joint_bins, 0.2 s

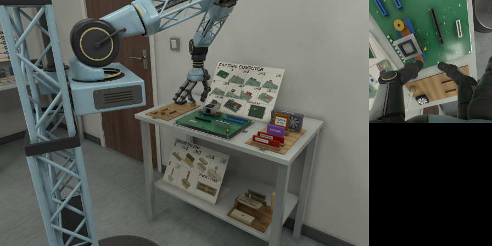R joints 1 68 55 99 -69 54 -100, 613 401 111, -1 0 -100, -100 -6 1, 33, tips 0 -29 176, 30 125 157, 0 27 178, -30 125 157. Torso joints 647. Base. Camera -48 -911 570, 37 85 -38, 91 -41 -2

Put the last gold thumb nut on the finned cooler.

114 130 128 131 126 127 137 55 128 128 128 128 128 128 128 128 128 128 128 128 128 128 128 128
